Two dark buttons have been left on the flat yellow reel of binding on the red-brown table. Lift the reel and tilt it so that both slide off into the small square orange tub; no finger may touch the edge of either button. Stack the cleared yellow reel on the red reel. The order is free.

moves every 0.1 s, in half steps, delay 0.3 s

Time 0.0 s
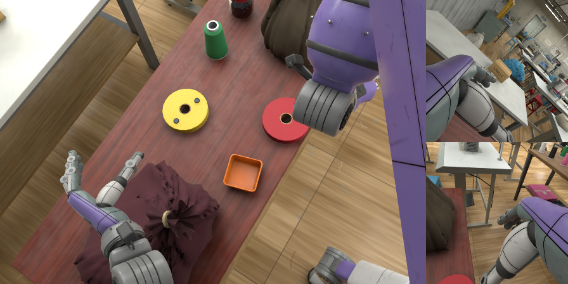C568 R545678342484593535591500541096t515488623i521606624m504606625r487607622e561590359 L442657302508526596599492494096t515512623i521394624m504394625r487393622e486665187

hold
Rt500499499i500502499
Rt500492497i500509496m500505498r500503499
Rt498485492i500517490m500512493r500509495
Rt500481488i500522485m500520487r500515490
Rt500484488m500514489r500516488
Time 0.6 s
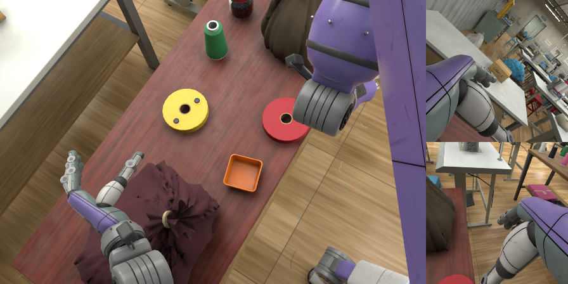C568 R545678342484593535591500541096t515488623i521606624m504607625r487607622e561590359 L442657302508526596599492494096t515512623i521394624m504394625r487393622e486665187

Rt500490490i500510490m500510491
Rt500496495i500504495m500506495r500508493
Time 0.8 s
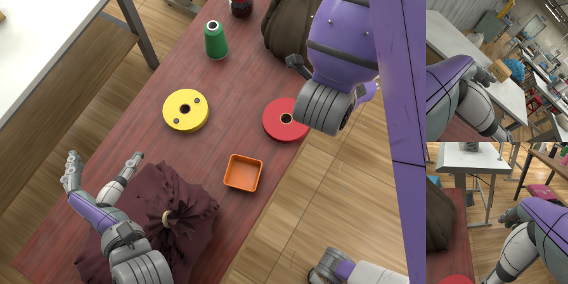C568 R545678342484593535591500541096t514474616i521621617m504619618r487616617e561590359 L442656302508525596599492494096t515512623i521394624m504394625r487393622e486665187

Rr500506495
Rm500502498
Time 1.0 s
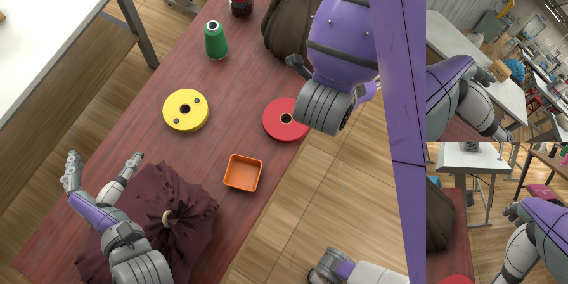C568 R545678342484593535591500541096t515466610i521627611m504625613r487623610e561590359 L442656302508525596599492494096t515512623i521394624m504394625r487393622e486665187

R498502504498498502500 L500500500
R493504511494496503500e516486502
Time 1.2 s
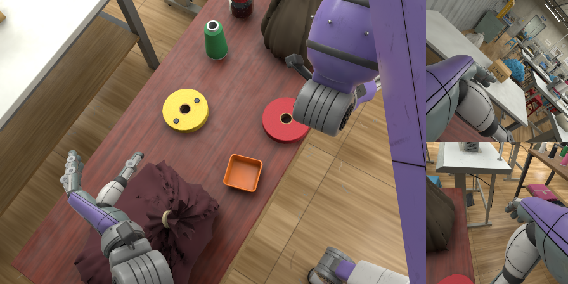C568 R545678342484593535591500541096t515464607i521630607m504630609r487629606e561590359 L442656302508525596599492494096t515512623i521394624m504394625r487393622e486665187

R487506523487494508500e532474500
R480508532480490514500e560472501
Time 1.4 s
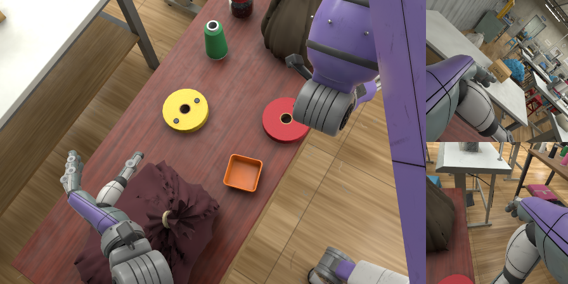C568 R545679342484593534591501542096t515464607i521630607m504630608r487631604e562590359 L442657302508525596599492494096t515512623i521394624m504394625r487393622e486665187

R477510537478486517500e586480503
R477510539475484519500
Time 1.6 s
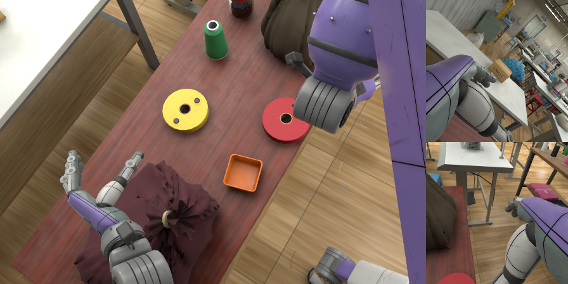C568 R544679344482593531590503543096t515464607i521630607m504630608r487631604e565587359 L442657302508525596599492494096t515512623i521394624m504394625r487393622e486666187

R477508537475482521500
R480506534477482523500
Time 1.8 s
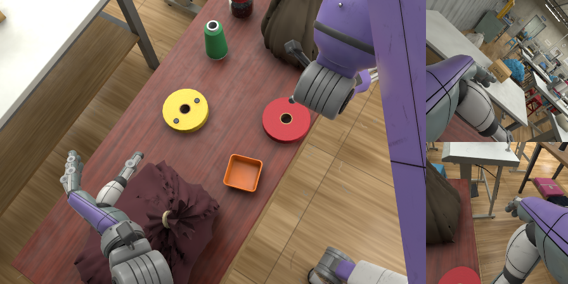C568 R541680347475594522588512546096t515464607i521630607m504630608r487631604e574585359 L442657302508525596599492494096t515512623i521394624m504394625r487393622e486666187

R482504530479482524500
R482504528479482524500
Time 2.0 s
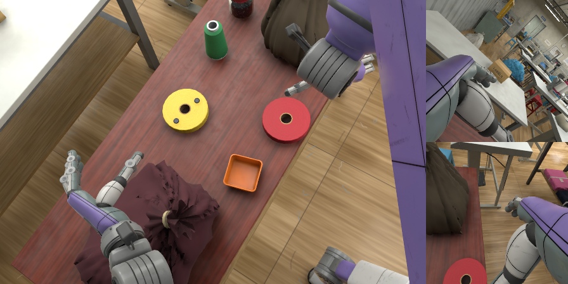C568 R538681351467594511583524550096t515464607i521630607m504630608r487631604e586585358 L442656302508525596599492494096t515512623i521394624m504394625r487393622e486665187

R485502522481482524500
R486502516485480524500e595610447
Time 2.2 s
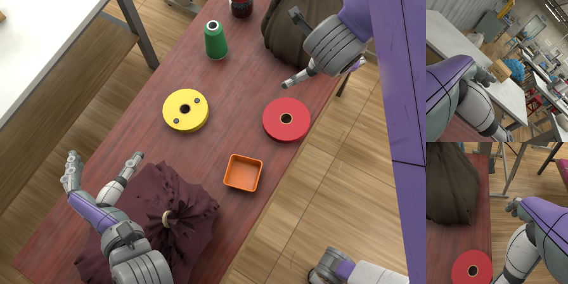C568 R536682354458591501577535553096t515464607i521630607m504630608r487631604e597589356 L442657302508525596599492494096t515512623i521394624m504394625r487393622e486665187

R486502512487480527500
R487498508489480527500
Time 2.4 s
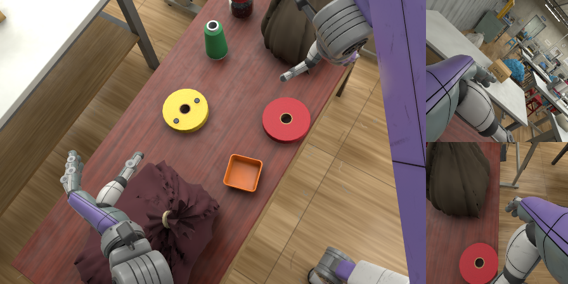C568 R534682357450586491570546555096t515464607i521630607m504630608r487631604e608598351 L442656302508525596599492494096t515512623i521394624m504394625r487393622e486665187

R489498505493478527500
R488498501494478530500
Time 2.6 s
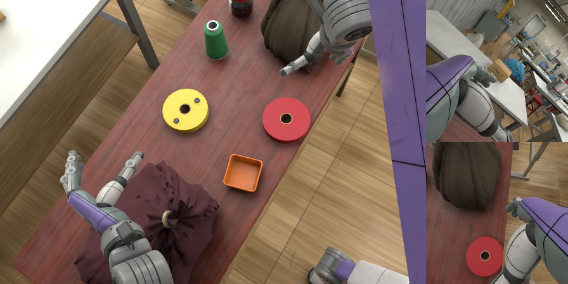C568 R532682358443580481560556557096t515464607i521630607m504630608r487631604e616610345 L442656302508525596599492494096t515512623i521394624m504394625r487393622e486665187

R486500496501478528500
R482502496507478527500
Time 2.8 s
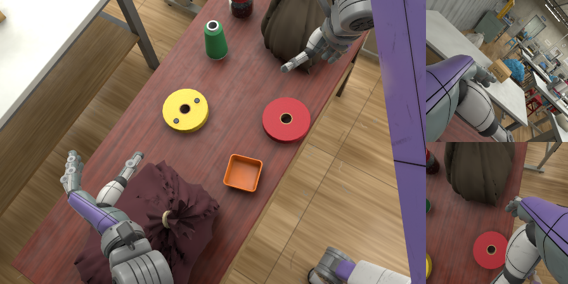C568 R530681358437573474550564559096t515464607i521630607m504630608r487631604e621616340 L442656302508525596599492494096t515512623i521394624m504394625r487393622e486665187

R479506493511478526500
R475510493515478524500
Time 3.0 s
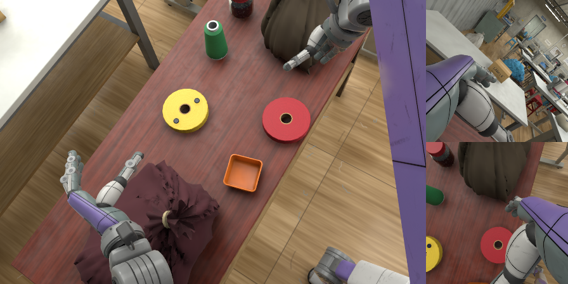C568 R529681358432565467537570561096t515464607i521630607m504630608r487631604e624620336 L442656302508525596599492494096t515512623i521394624m504394625r487393622e486665187

R468516494520478521500
R462522499522480519500
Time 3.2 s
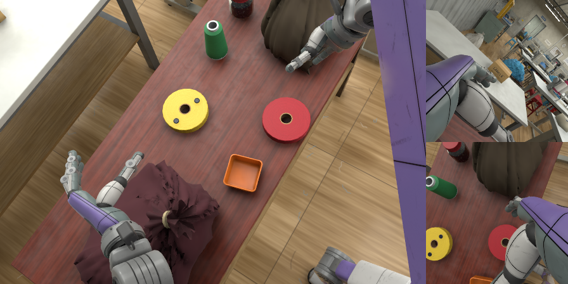C568 R526681357429560463525571566096t515464607i521630607m504630608r487631604e625622334 L442656302508525596599492494096t515512623i521394624m504394625r487393622e486665187

R457526503524480517500
R455530504526480515500
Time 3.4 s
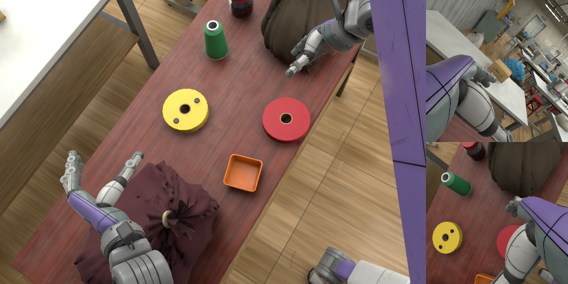C568 R523682357427556460513568572096t515464607i521630607m504630608r487631604e625624333 L442656302508526596600492494096t515512623i521394624m504394625r487393622e486665187

R451534508526480515500
R446540511527480513500
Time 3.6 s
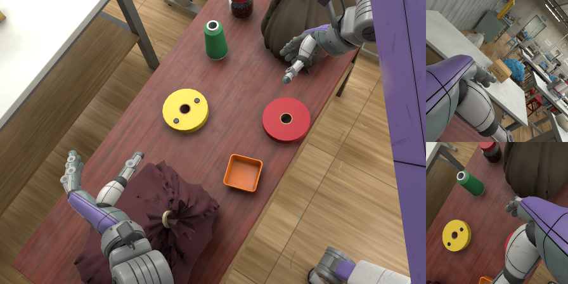C568 R519685357427554459502562579096t515464607i521630607m504630608r487631604e623626334 L442656302508526596600492494096t515512623i521394624m504394625r487393622e486665187

R444544515527482511500
R441546517527482511500
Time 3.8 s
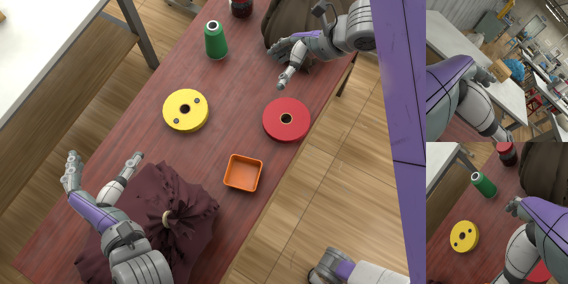C568 R514688357427554459492553584096t515464607i521630607m504630608r487631604e619630335 L442656302508526596600492494096t515512623i521394624m504394625r487393622e486665187

R437548518529480512500
R435552520529480512500
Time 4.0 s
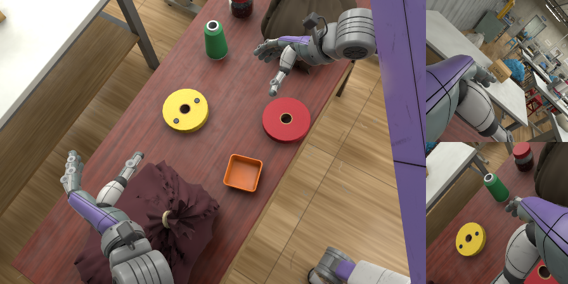C568 R508693358427555458483544588096t515464607i521630607m504630608r487631604e614636335 L442656302508526596600492494096t515512623i521394624m504394625r487393622e486665187

R433554520529482512500
R433554520527482511500
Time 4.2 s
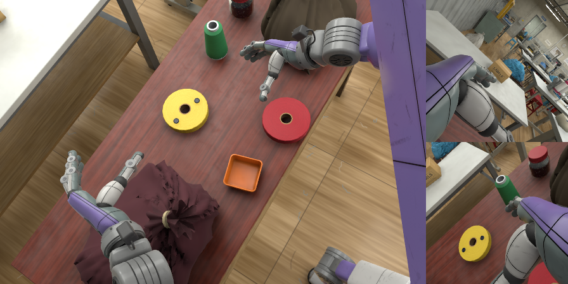C568 R499699361428556459472531591096t515464607i521630607m504630608r487631604e608641335 L442656302508526596600492494096t515512623i521394624m504394625r487393622e486665187

R436554516527482511500
R441552519527484511500
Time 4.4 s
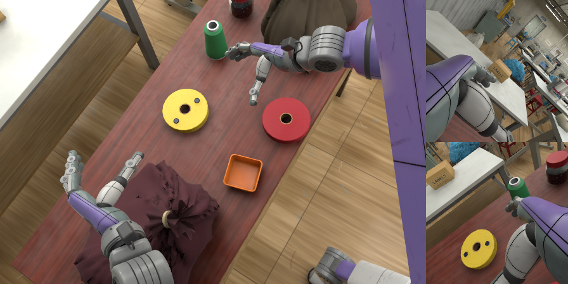C568 R494704362429557459466522591096t515464607i521630607m504630608r487631604e600645336 L442656302508526596600492494096t515512623i521394624m504394625r487393622e486665187

R456540515521488509500
R470524510515492506500
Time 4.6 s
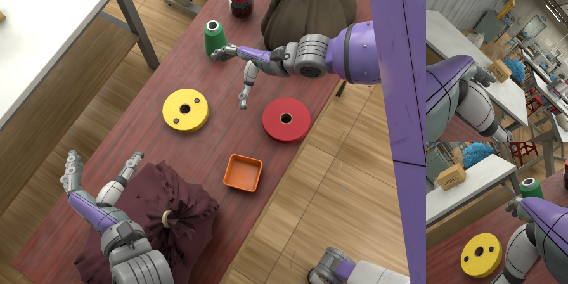C568 R485711364429558460456508590096t515464607i521630607m504630608r487631604e590645340 L442656302508526596600492494096t515512623i521394624m504394625r487393622e486665187

R485514504508496503500
hold
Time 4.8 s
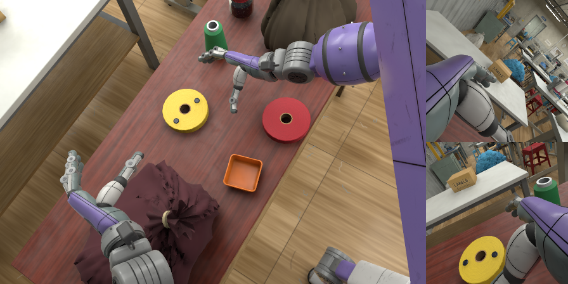C568 R479716366429558461451499587096t515464607i521630607m504630608r487631604e581645342 L442657302508526596600492494096t515512623i521394624m504394625r487393622e486665187

R500502502500500500500
R500500500
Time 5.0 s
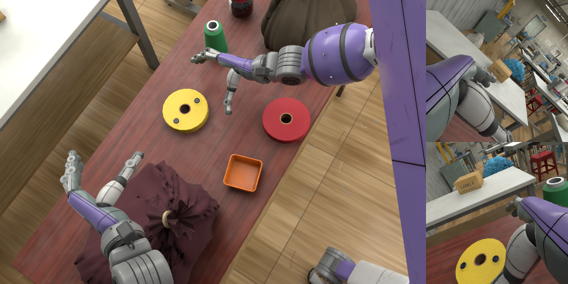C568 R478717366429559461450496586096t515464607i521630607m504630608r487631604e577645342 L442657302508526596600492494096t515512623i521394624m504394625r487393622e486665187

hold
R494504497
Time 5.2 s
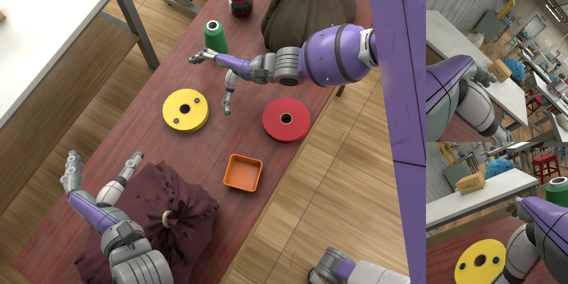C568 R477718366429559461449495586096t515464607i521630607m504630608r487631604e577645342 L442656302508525596600492494096t515512623i521394624m504394625r487393622e486665187

R487510492500498498500
R476520483502494496500
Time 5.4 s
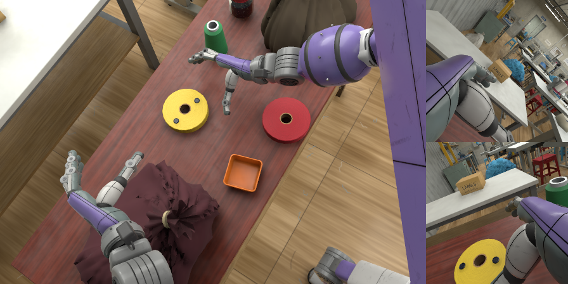C568 R477718366429559461449495586096t515464607i521630607m504630608r487631604e577645342 L442656302508525596600492494096t515512623i521394624m504394625r487393622e486665187

R465532475502492496500
R457542472501490494500
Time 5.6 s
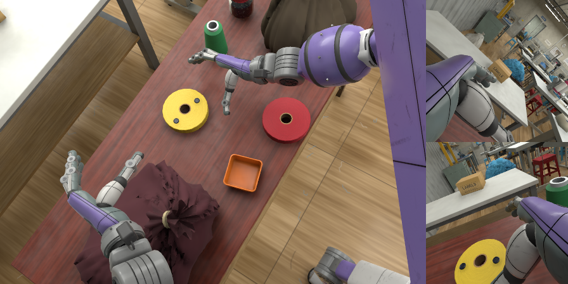C568 R477718366429559461449495586096t515464607i521630607m504630608r487631604e575646342 L442656302508525596600492494096t515512623i521394624m504394625r487393622e486665187

R457542474501490494500
R463536477502492496500
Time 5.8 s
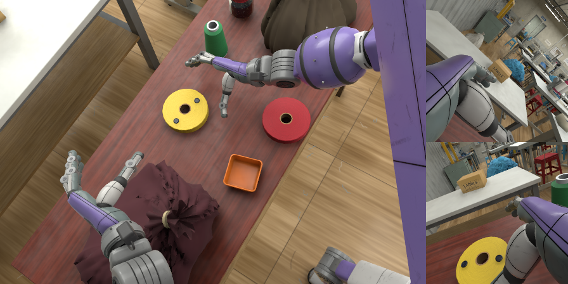C568 R474721364431560460447495585096t515464607i521630607m504630608r487631604e570647341 L442656302508526596600492494096t515512623i521394624m504394625r487393622e486665187

R472530478
R482520486
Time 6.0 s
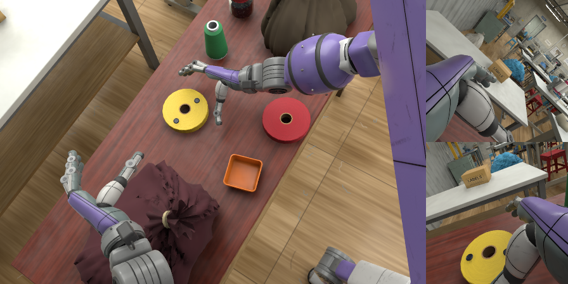C568 R469726361434561457443496582096t515464607i521630607m504630608r487631604e561648339 L442657302508526596600492494096t515512623i521394624m504394625r487393622e486665187

R487514490500500498500
R492506497
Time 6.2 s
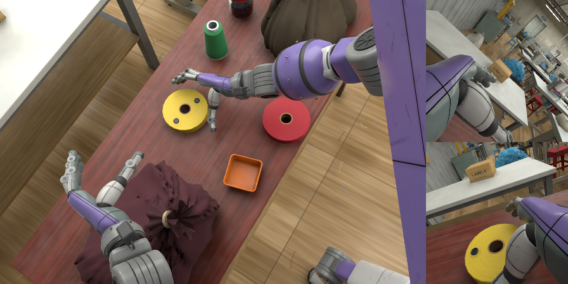C568 R465730358436562456441496581096t515464607i521630607m504630608r487631604e556650336 L442657302508526596600492494096t515512623i521394624m504394625r487393622e486665187

hold
hold
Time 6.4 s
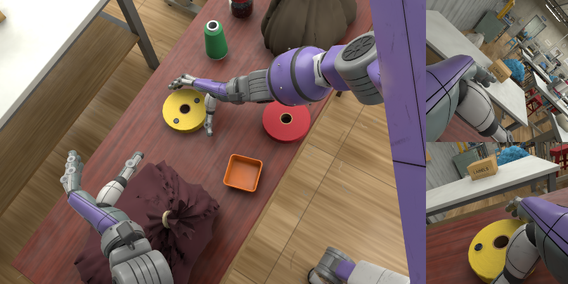C568 R463732356436563456441496581096t515464607i521630607m504630608r487631604e553651334 L442656302508526596600492494096t515512623i521394624m504394625r487393622e486665187

Rt499500500m500499502r499499502
Rt489510508m500496506r498496506
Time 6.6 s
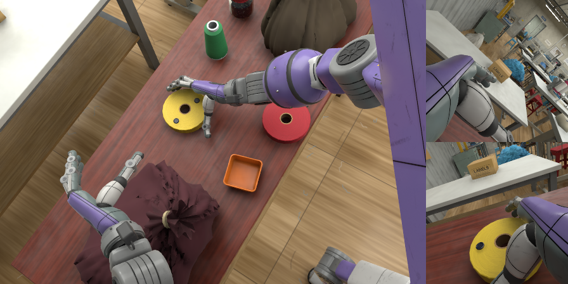C568 R463732356436563456441497581096t515464607i521630607m504630608r487631604e553651334 L442656302508525596600492494096t515512623i521394624m504394625r487393622e486665187

Rt490519513m500492506r499489507
Rt491520512m499488506r499486507
R500502498t493522508m500495506r498486507
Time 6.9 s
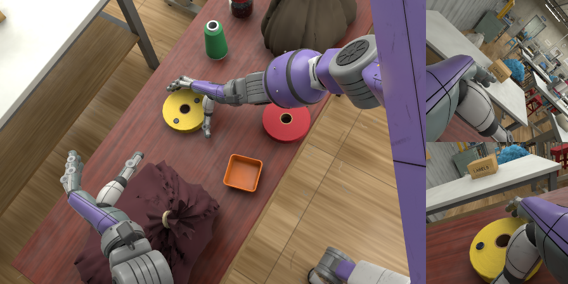C568 R463732356436563456441497581096t514464607i521630607m504630609r487630605e553651334 L442656302508525596600492494096t515512623i521394624m504394625r487393622e486665187

Rt498532507m500495506r498485505
R500502498t499540506m500495506r496485505
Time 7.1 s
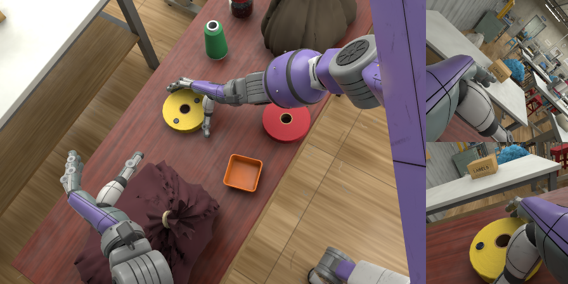C568 R463732356436563456441497581096t504481619i521630607m504623614r486620612e553651334 L442656302508525596600492494096t515512623i521394624m504394625r487393622e486665187

Rt497538504m500485504
Rt494531503m500482505r498482506
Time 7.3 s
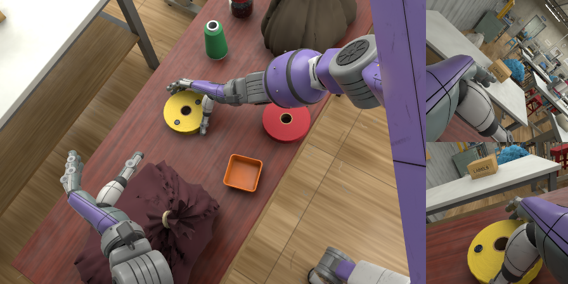C568 R463732356436563456441496581096t503488621i521630607m504623618r485619613e553651334 L442656302508525596600492494096t515512623i521394624m504394625r487393622e486665187

Rt493528502m501481504r499480507
Rr500480507
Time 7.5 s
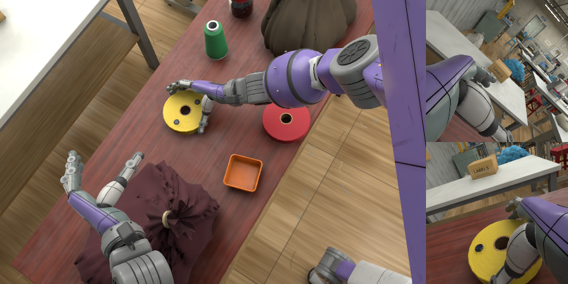C568 R463732356436563456441496581096t504494623i521630607m503625618r483620612e553651334 L442656302508525596600492494096t515512623i521394624m504394625r487393622e486665187

Rt493528502
Rt493527502r501480506
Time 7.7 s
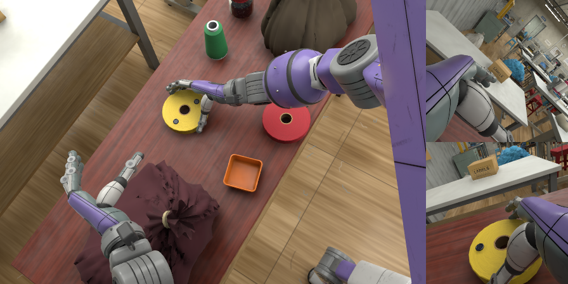C568 R463731356436563456441496581096t503494622i521630607m503624618r483620612e553651334 L442656302508525596600492494096t515512623i521394624m504394625r487393622e486665187

Rt492527502
R502502498500500500500
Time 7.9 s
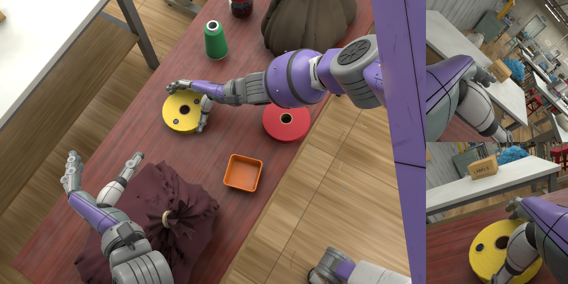C568 R462731356436563457441496581096t503494622i521630607m503624618r483620613e553651334 L442656302508525596600492494096t515512623i521394624m504394625r487393622e486665187

R502498498
R504486499
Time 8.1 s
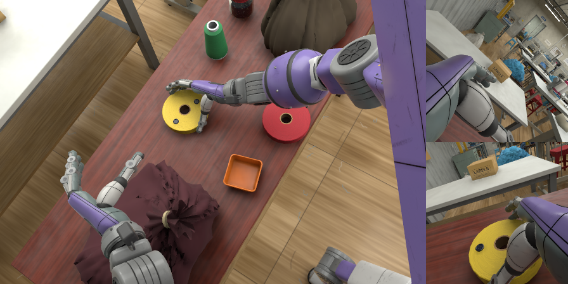C568 R462731356436563457441496581096t503494622i521630607m503623618r483620613e553651334 L442656302508525596600492494096t515512623i521394624m504394625r487393622e486665187

R506468497
R513442490500494502500
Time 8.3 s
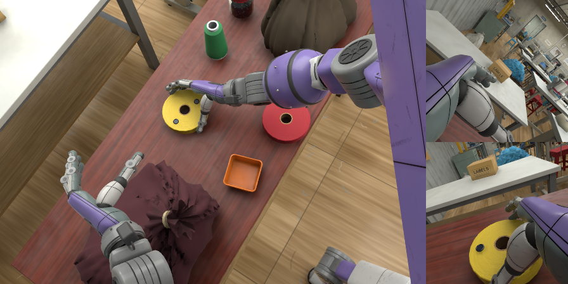C568 R463731356436563457441496581096t500494622i521630607m503623618r482620613e554651334 L442657302508525596599492494096t515512623i521394624m504394625r487393622e486665187

R523426479500486502500
R536430466500476500500
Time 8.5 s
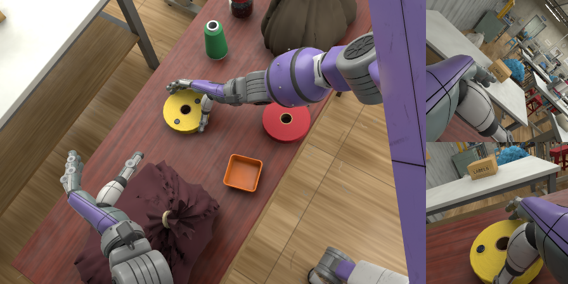C568 R463727356436563456441496581096t498494621i521630607m503623618r482620613e558650337 L442656302508525596599492494096t515512623i521394624m504394625r487393622e486665187

R548448454500468500500
R555470450500466500500
